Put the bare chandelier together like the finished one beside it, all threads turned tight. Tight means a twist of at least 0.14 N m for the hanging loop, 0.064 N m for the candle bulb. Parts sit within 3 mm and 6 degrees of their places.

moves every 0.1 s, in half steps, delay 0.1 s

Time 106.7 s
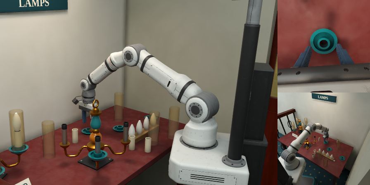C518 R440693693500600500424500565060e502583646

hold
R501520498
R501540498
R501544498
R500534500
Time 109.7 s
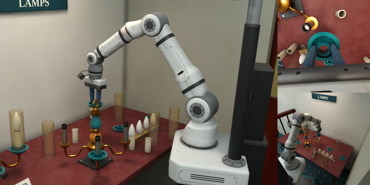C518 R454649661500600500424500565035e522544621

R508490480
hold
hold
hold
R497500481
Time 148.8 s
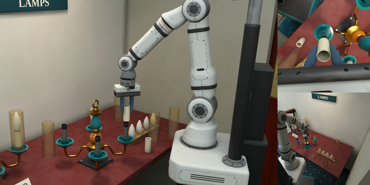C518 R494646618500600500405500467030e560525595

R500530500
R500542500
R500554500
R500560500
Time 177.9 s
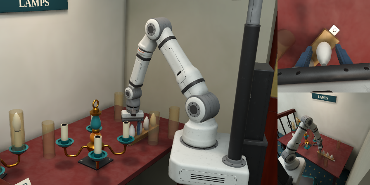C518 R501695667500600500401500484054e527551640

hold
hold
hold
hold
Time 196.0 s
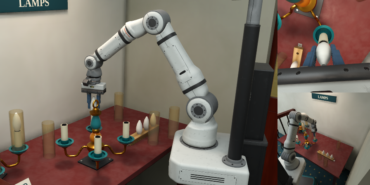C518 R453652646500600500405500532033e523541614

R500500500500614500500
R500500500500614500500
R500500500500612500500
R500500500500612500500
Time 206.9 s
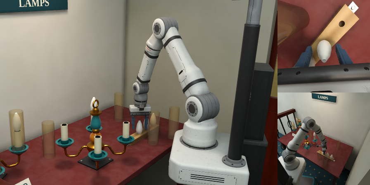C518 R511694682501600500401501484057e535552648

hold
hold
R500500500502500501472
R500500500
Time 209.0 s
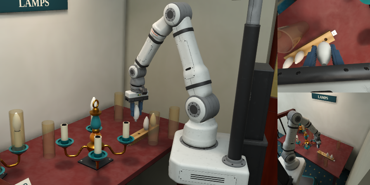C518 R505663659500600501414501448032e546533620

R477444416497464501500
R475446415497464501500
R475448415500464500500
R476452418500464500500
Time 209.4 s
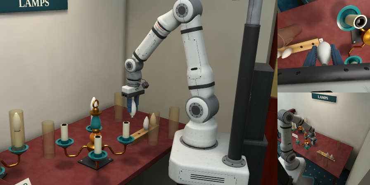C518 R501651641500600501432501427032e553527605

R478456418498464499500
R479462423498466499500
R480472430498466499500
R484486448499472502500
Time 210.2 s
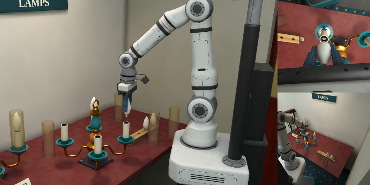C518 R495642618500600501465500407032e563524594

hold
R500514500
R500528500
R500532500
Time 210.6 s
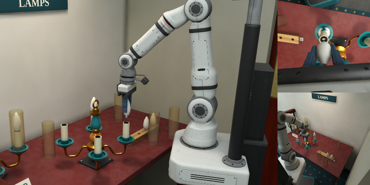C518 R495644618500600500465500406032e562525594

R500526500
R500522500
R500522500
R500514500
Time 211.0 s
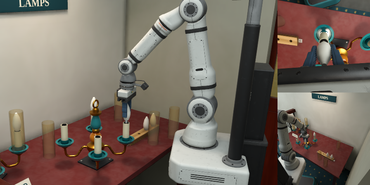C518 R494649618500600500465500406032e557525596

hold
hold
R501502498500546500500
R501502498500592500500
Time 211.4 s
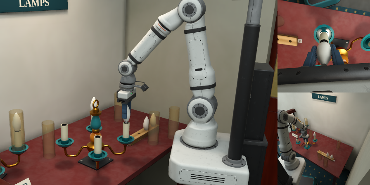C518 R494650619500600500461500408032e556526596

R501504498500612500500
R501504498500612500500
R501504498500612500500
R499504497500614500500
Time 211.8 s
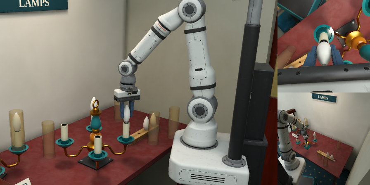C518 R494650618500600500407500464032e556526596

R499504497500614500500
R499502497500614500500
R499502497500614500500
R497502497500612500500
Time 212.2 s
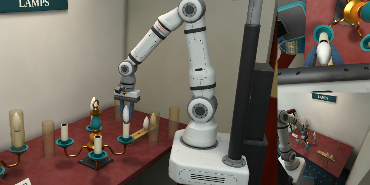C518 R494650618500600500410500545032e556526596

R496502499500612500500
R496502499500614500500
R496502499500614500500
R496502499500606500500
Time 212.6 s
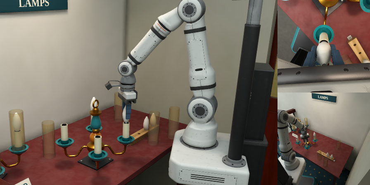C518 R494651618500600501482499598032e556526596

R498502499500566500500
R498502499498526499500
hold
hold
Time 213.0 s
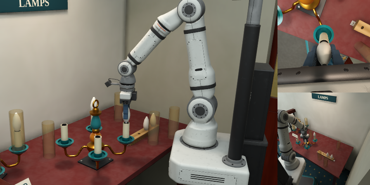C518 R494651618500600501512499599032e556526596

R500500500500500500500
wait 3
R498502499500498500513
R498502499497488501500
R498502499497450501500
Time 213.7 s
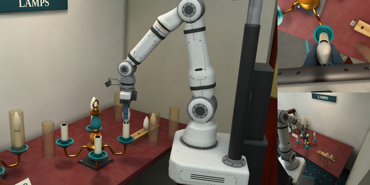C518 R494651618500600501511499599032e556526596

R498502499500410500500
R500500500500392500500
R502500501500388500500
R502500501500388500500
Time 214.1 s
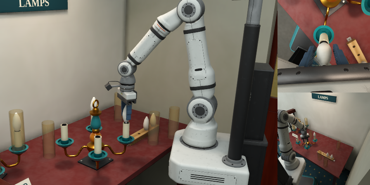C518 R494651618500600500449500586045e555526596

R502498501500388500500
R500498500498388499500
R500500500498388499500
R500500500500388500500
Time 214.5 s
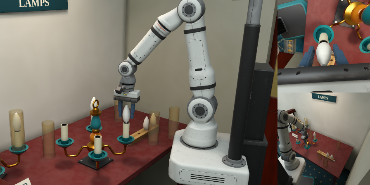C518 R494651618500600500402500520045e556526596

R500500500500388500500
R500498500500388500500
R499500502500388500500
R499500502500386500500
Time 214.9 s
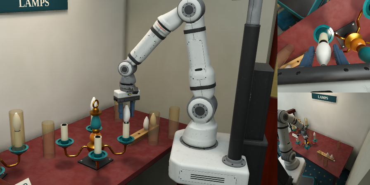C518 R494651618500600500419500441045e556526596

R500500500500386500500
R500500500500388500500
R500500500500388500500
R500500500500388500500
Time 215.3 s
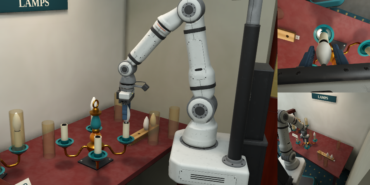C518 R494651618500600500489500401045e556526597

R500498500500388500500
R500498500500388500500
R500500500500388500500
R500500500500388500500
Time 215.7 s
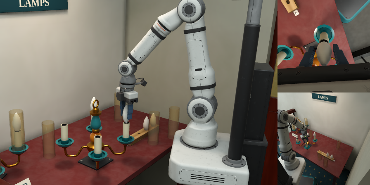C518 R494651618500600500566500425045e556526596

R500500500500388500500
R500500500500388500500
R500500500500388500500
R500500500500388500500
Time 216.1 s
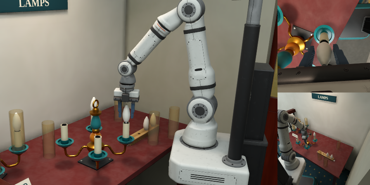C518 R494651618500600500600500508045e555526597

R501500498500388500500
R501500498500386500500
R500500500500394500484
R500498500500432500500
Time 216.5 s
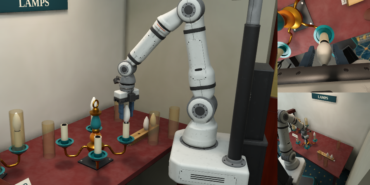C518 R494651618500600500562500578045e555526597

R500498500500480500500
R500500500500540500500
R500502500500586500500
R498502499500608500500
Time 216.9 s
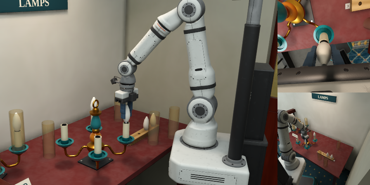C518 R494651618500600500576500565033e555526597

R498502499500614500500
R500502500502614501495
R500502500502614501500
R500502500500614500500
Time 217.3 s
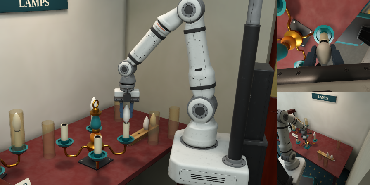C518 R494651618500600500599500487032e556526596

R500502500500612500500
R500502500500612500500
R500502500500612500500
R500502500500612500500
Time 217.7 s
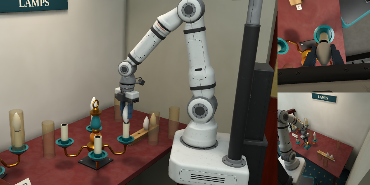C518 R494651618500600500557500418032e555526597

R500502500500612500500
R500502500500614500500
R500502500500614500500
R500502500500612500500
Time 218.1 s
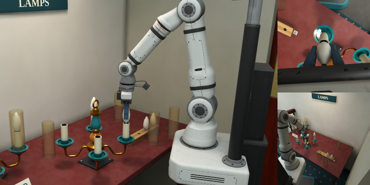C518 R494651618500600500487500401032e555526597

R500502500500612500500
R498502499500612500500
R498502499500612500500
R498502499500612500500
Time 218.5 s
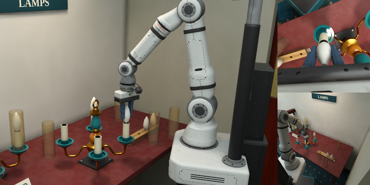C518 R494651618500600500418500442032e555526597

R498502499500612500500
R498502499500612500500
R498502499500612500500
R498502499500614500500
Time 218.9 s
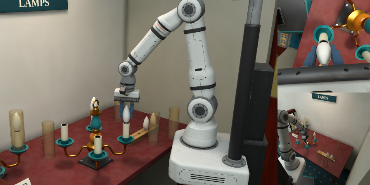C518 R494651618500600500402500521032e556526597

R498502499500614500500
R498502499500612500500
R498502499500612500500
R498502499500612500500
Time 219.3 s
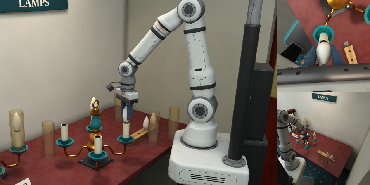C518 R494651618500600500459500591032e555526597

R500502500500604500500
R500500500500566500500
R500500500500526500500
hold
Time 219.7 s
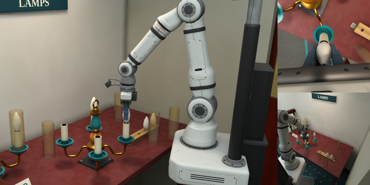C518 R494651618500600500508500600032e555526597

hold
R500500500500496500512
R500500500500488500500
R500500500500452500500
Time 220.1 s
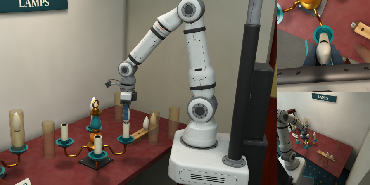C518 R494651618500600500507500600037e555526597

R500500500500412500500
R500500500500392500500
R500500500500388500500
R500500500500388500500
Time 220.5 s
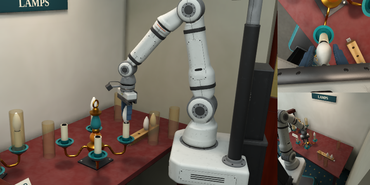C518 R494651618499600500446499584044e555526597

R500500500501388498500
R500500500501390498500
R500500500498390499500
R502500501498388499500
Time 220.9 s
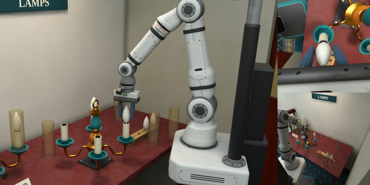C518 R494651618500600500400500508044e555526597

R499500502500388500500
R500500500500388500500
R500500500500388500500
R500500500500388500500
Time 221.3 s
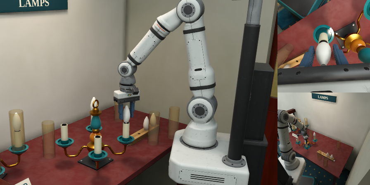C518 R494651618500600500427500432044e555526597

R500498500500390500500
R500498500500390500500
R500500500500388500500
R500500500500388500500
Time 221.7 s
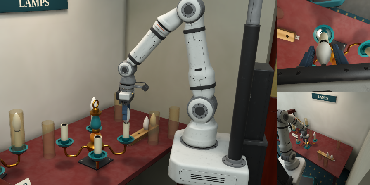C518 R494651618500600500500500400044e555526597

R500500500500388500500
R500500500500388500500
R500500500500390500500
R500500500500390500500
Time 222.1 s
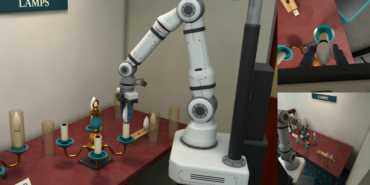C518 R494651618500600500574500432044e555526597

R500500500500388500500
R500500500500388500500
R500500500500388500500
R500500500500388500500
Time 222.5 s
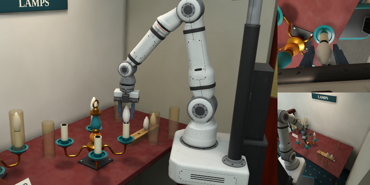C518 R494651618500600500600500498044e555526597

R500500500500388500500
R500498500500390500500
R500498500500396500484
R500500500500432500500
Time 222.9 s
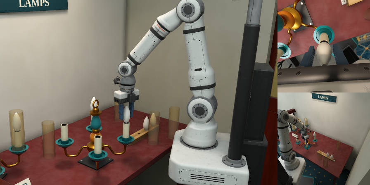C518 R494651618500600500570500572044e555526597

R500500500500480500500
R500500500500540500500
R501500498500586500500
R499500497500608500500
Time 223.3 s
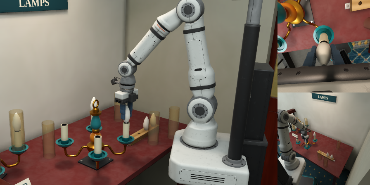C518 R494651619500600500577500564033e555526597

R499500497500614500495
R498500499500614500500
R498500499500614500500
R498500499500614500500
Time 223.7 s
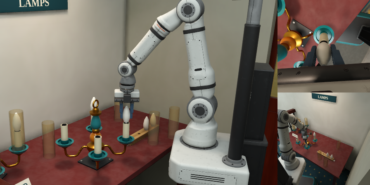C518 R494652619500600500600500497033e555526597

R498500499500614500500
R498500499502614501500
R498500499500614500500
R498500499500614500500
